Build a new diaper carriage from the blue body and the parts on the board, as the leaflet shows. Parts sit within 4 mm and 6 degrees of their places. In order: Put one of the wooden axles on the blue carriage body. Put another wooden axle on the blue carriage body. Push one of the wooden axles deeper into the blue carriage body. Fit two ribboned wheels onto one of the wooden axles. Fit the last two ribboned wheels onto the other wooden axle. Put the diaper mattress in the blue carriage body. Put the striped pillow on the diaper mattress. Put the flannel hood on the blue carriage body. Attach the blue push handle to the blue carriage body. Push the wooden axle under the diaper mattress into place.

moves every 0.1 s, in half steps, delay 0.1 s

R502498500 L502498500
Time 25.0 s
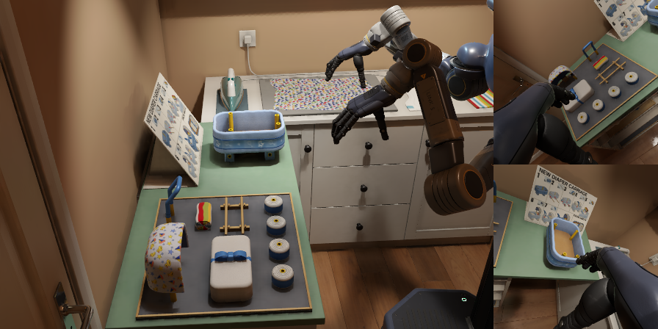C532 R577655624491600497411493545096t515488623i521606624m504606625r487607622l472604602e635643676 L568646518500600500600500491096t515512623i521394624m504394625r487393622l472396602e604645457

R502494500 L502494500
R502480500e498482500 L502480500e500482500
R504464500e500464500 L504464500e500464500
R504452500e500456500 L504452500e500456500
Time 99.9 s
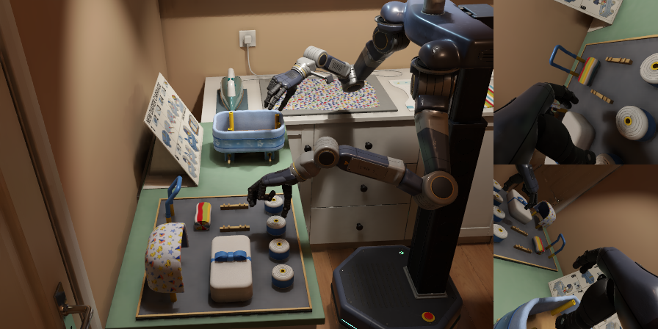C532 R522684639447583482454455424079t515500625i524594626m506594625r490540567l478539560e601693721 L512711530473592473589514458080t515500624i524406625m506406625r490460566l479461559e621688517

R508522394520488512500 L522518406474516505500
R506526396520488508500 L524518407474516503500
R502530398518490506500 L524516409476514503500
R498534400516492506500 L522516412476512503500
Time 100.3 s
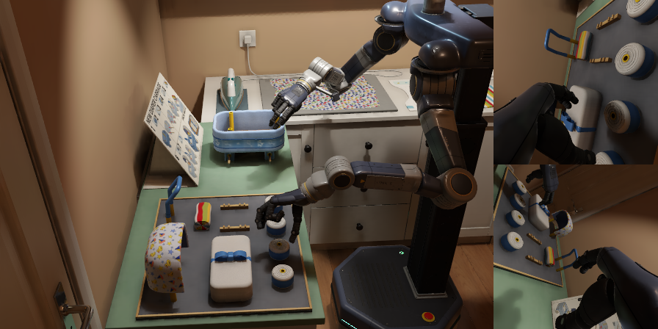C532 R523689616442581490466465413079t515500625i524594626m506594625r490540567l478539560e585692709 L517714508466585459583507445080t515500624i524406625m506406625r490460566l479461559e631684514

R496536400514492504500e442480427 L516512432480510504500
R494536400514492502500e444474425 L511508456486508502500
R494536402514492502500e454474417 L506502480
R494538402514492502500e462472413
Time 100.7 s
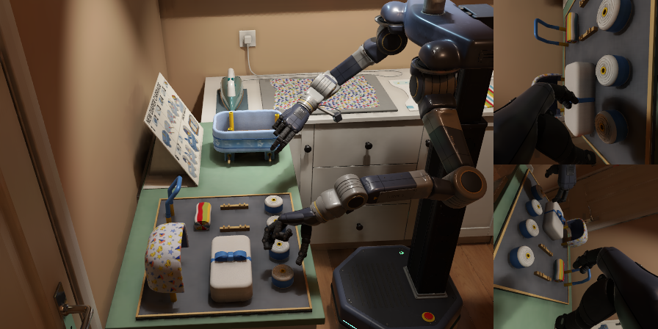C532 R522697593440580497472475407079t515500625i524594626m506594625r490540567l478539560e571688692 L520717492461577450579500438080t515500624i524406625m506406625r490460566l479461559e635683512

R494538402514492502500e470470409
R494536402514494502500e478468405 L502498502
R494538402512494502500e486466402
R492538402512492502500
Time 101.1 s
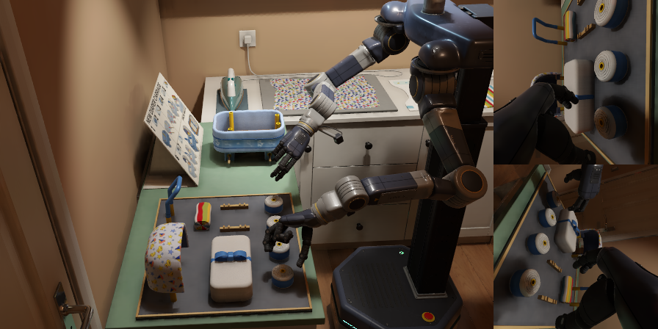C532 R521705570439579503478486403079t515500625i524594626m506594625r490540567l478539560e564681671 L520717491461577450579500438080t515500624i524406625m506406625r490460566l479461559e635682512

R492536404514492502500
R494534408512492502500
R496528428508494502500
R495518454506496500500
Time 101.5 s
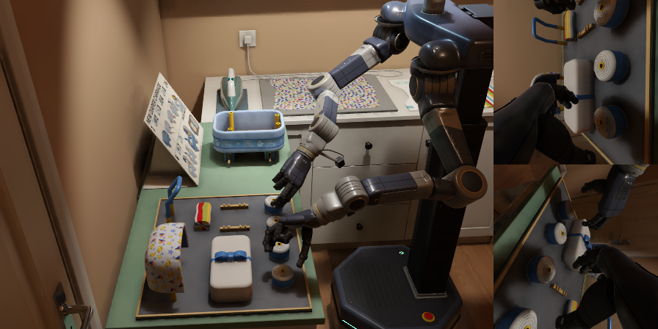C532 R519713551437577508483496402079t515500625i524594626m506594625r490540567l478539560e566673647 L520717491461577450579500438080t515500624i524406625m506406625r490460566l479461559e635682512

R496508480502498500500
hold
hold
R500498504
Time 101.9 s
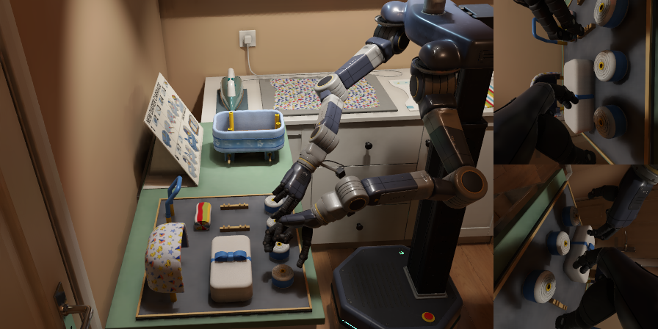C532 R519717541437577510485500401079t515500625i524594626m506594625r490540567l478539560e569670639 L520717491461577450579500438080t515500624i524406625m506406625r490460566l479461559e635682512

hold
hold
L504498504
R502496504
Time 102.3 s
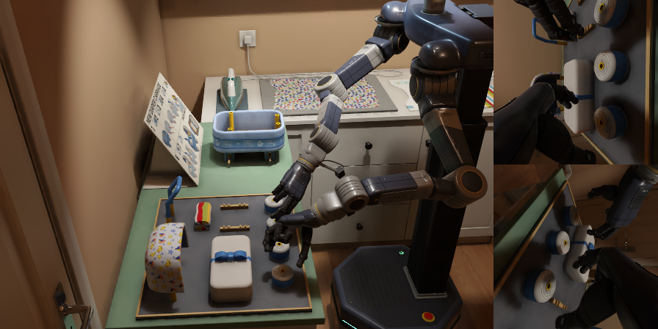C532 R519717542437577509485500401079t515500625i524594626m506594625r490540567l478539560e569670639 L520717491461577450579500438080t515500624i524406625m506406625r490460566l479461559e635682512

hold
hold
hold
R500522504 L500520500
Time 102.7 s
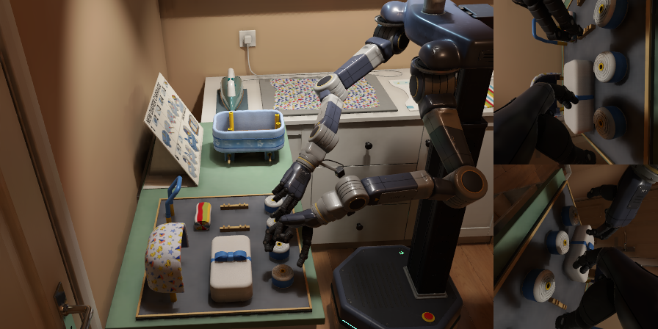C532 R518716542437577509485499401079t515500625i524594626m506594625r490540567l478539560e569670640 L520717492461577450579500438080t515500624i524406625m506406625r490460566l479461559e635682512

R498546504 L498542496498500502500
R496556502 L496552496e494514510
R498556502502498500500 L498552498
R502544502 L500544500
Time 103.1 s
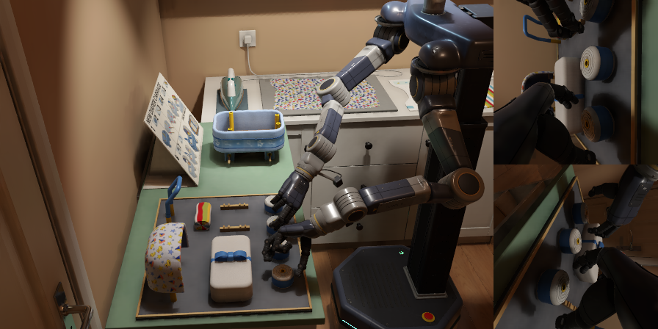C532 R517726542437577510485500401079t515500625i524594626m506594625r490540567l478539560e571672638 L519727490460576449579500438080t515500624i524406625m506406625r490460566l479461559e634685514

R504530502 L502530502
R502516504 L502512504
L502502504
hold
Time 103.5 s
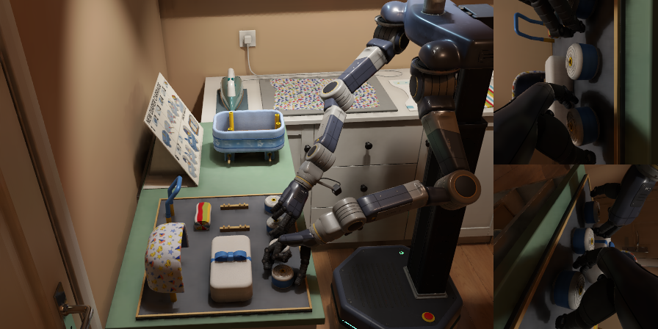C532 R517733542437577510486501401079t515500625i524594626m506594625r490540567l478539560e574674636 L519732490460576449579500438080t515500624i524406625m506406625r490460566l479461559e634687516

Rt500502500i500497500m500496500 Lt500496500i500505500m500504500
Rt500503500i500496500m500495500 Lt500495500i500506500m500505500
Ri500496500m500495500 Li500506500m500505500
Rt500503500i500496500m500495500 Lt500495500i500506500m500505500
Rt500503500i500496500m500495500 Lt500495500i500506500m500505500
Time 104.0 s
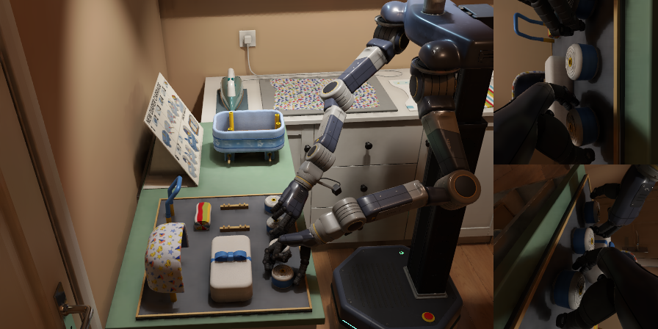C532 R517733542437577510486501401073t515502625i524590626m506590625r490540567l478539560e574674636 L519733490460576449579500438071t515496624i523411625m506410625r490460566l479461559e634687516

Ri500496500m500495500 Li500506500m500505500
Rt500503500i500496500m500495500 Lt500496500i500505500m500505500
Ri500496500m500495500 Lt500496500i500505500m500505500
Rt500503500i500495500m500495500 Lt500496500i500505500m500505500
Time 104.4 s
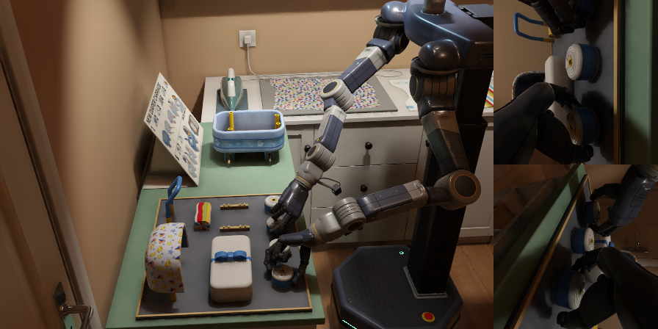C532 R517733542437577510486501401065t515505625i524586626m506584625r490540567l478539560e574674636 L519733490460576449579500438059t515491624i523418625m506416625r490460566l479461559e634687516

Rt500503500i500495500m500495500 Lt500496500i500505500m500505500
Ri500495500m500495500 Lt500501500i500499500m500505500
Rt500503500i500495500m500495500 Lt500499500i500501500m500501500
Rt500503500i500495500m500495500 Lt500490499i500504499m500503499r500500498
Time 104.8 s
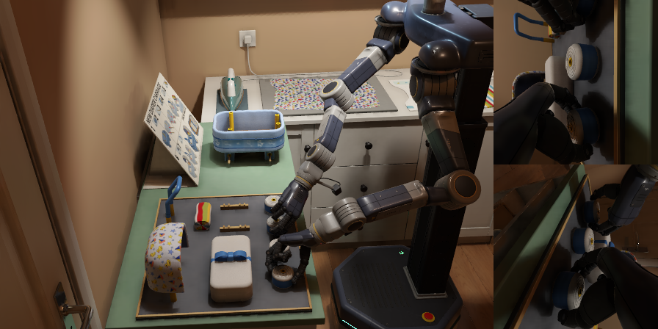C532 R517733542437577510486501401056t515508625i524580626m506578625r490540567l478539560e574674636 L519733490460576449579500438054t515490625i524421625m506421625r490460566l479461559e634687516

Rt500499500i500499500m500499500 Lt501481498i499509499m500506498r500500497l501499498
Rt500508500i500497500m500497499r500500498l501500499 Lt501476497i499511499m500510498
Rt501517499i499494499m500493498r500500497l501500497 Lm500510498r500500497l501499497
Rt501524497i499490498m500490497 Lt501477496i499513498m500512497r500500497
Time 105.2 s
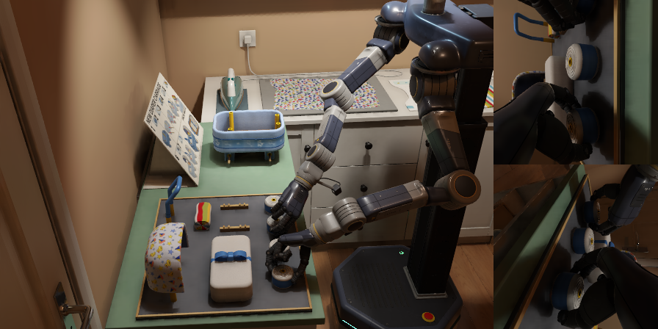C532 R517733542437577510486501401054t515508625i524577626m506575626r490540566l479539560e574674636 L519733490460576449579500438052t515488624i524422625m506421625r490460564l479460558e634687516

Rt501522497r500500497l501500497 Lr500500497l500500498
Rt501523497i499487498m500488497r500500497l501500497 Lr500500497l500500498
Rr500500497
Rr500500497l500500498 Lr500500497l500499498
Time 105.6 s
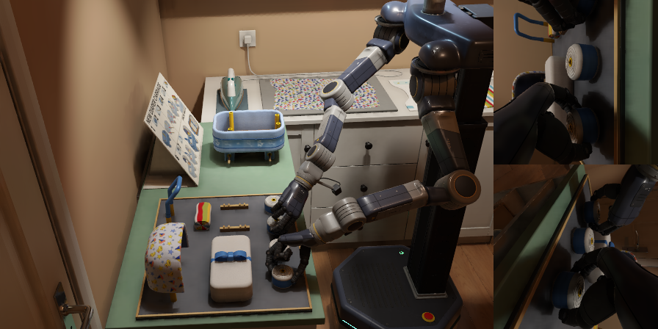C532 R517733542437577510486501401051t515510625i524577625m506575625r490540563l479539557e574674636 L519733490460576449579500438051t515488624i524422625m506422625r490460561l479460555e634687516

R502492502r500500497l500500498 L502494502
R502466502 L502466502t502477497r500499498l500499498
R502436508498502500500i499488498r500501497l500501498e474484519 L500438506502500500500
R499422534494506498500e461490549 L493430532510496496500
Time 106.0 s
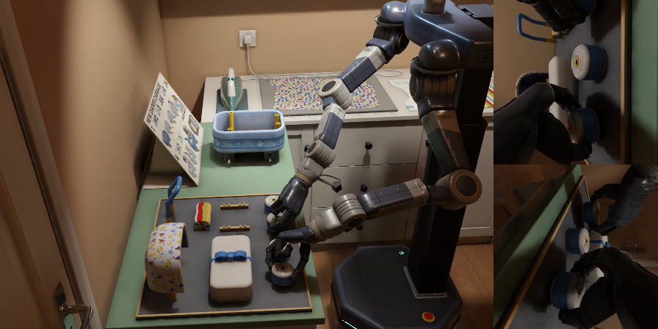C532 R517730542437577510486501401050t515510625i524577625m506575625r490540559l479539553e573673637 L519730490460576449579500438051t515488624i524422625m506422625r490460558l479459553e634687516

R497422562490508496500 L483438560518492492500i499512498r499499499l500499499
R492436586486510494500t502523497r500501499l500501499 L474458581524488491500
R490450600484514492500 L470476591530486491500e454494495
R490456604484516492500 L470486593532484491500r500499499e450496499
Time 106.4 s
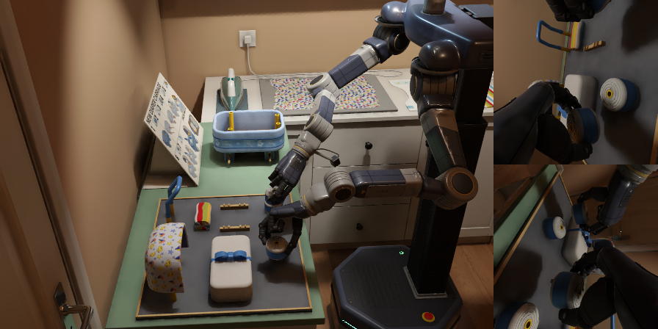C532 R516713556440580507479492403050t515510625i524577625m506575625r490541557l478541552e564674653 L515717505468586460583505444051t515488624i524422625m507422625r490458557l478458551e629683512

R492456604486514492500r499501499l500501499 L472486591530484489500e448498503
R492458604486514492500 L472486593530486489500e444500507
R490458604484514492500 L472488593532486491500e444502511
R490458604484516492500 L470490595532484491500e444502515
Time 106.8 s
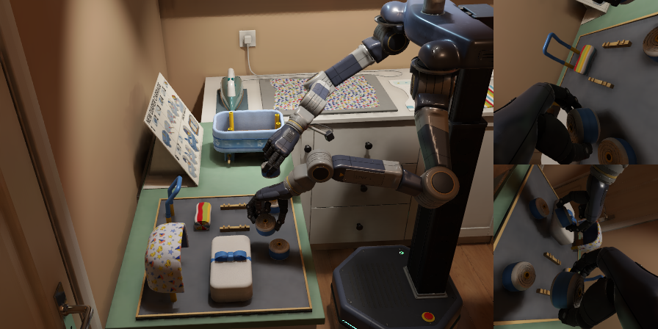C532 R514703579445584503468482407050t515510625i524577625m506575625r490542556l478542551e564681674 L508715525479595478589510456051t515488624i524422625m507422625r490458556l478458551e618683513

R492456604484516492500 L470492595530484489500e442502519
R492456604484514492500 L470494595530486489500e441502523
R490458604484514492500 L468498597532486491500e443504527
R488460606482516492500 L466500599530486491500e445506531
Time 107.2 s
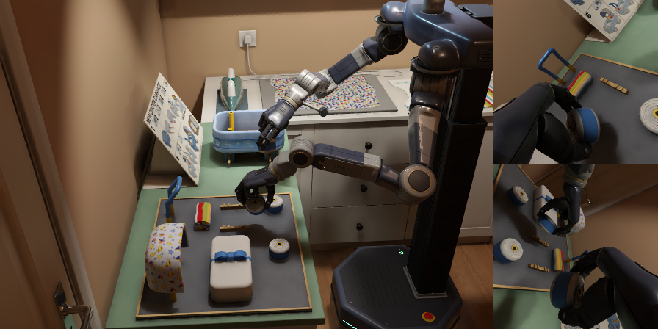C532 R512695598450586498458474413050t515510625i524577625m506575625r490542556l478542551e570685691 L502714544488599497594511468051t515488624i524422625m507422625r490458556l478458551e606683516

R486464606482516490500 L468504597528486491500e445506533
R483470608480518486500 L468508597528486493500e449506537
R479472608478520483500 L466510597528486493500t503476496r500499500e451506541
R476480603478520483500 L466512595526486493500e451504545
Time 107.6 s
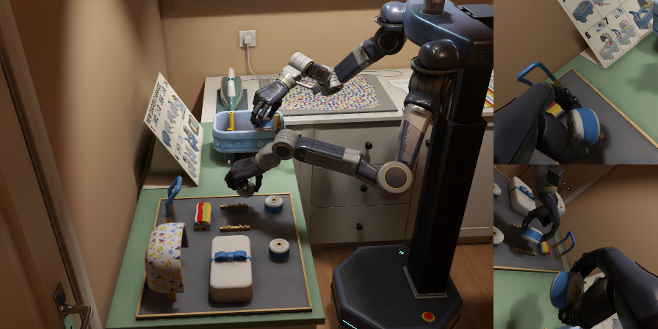C532 R508687624458590490444465425050t515510625i524577625m506575625r490542556l478542551e578689705 L493716570495598522598509482051t515488624i524422625m507422625r490458556l478458551e594684524

R474488597476520481500 L466516595526488493500e453504547
R472492593476520479500 L466520595526488493500
R472496587476520479500 L466520593524488493500
R472498585476522479500 L468520593524488493500
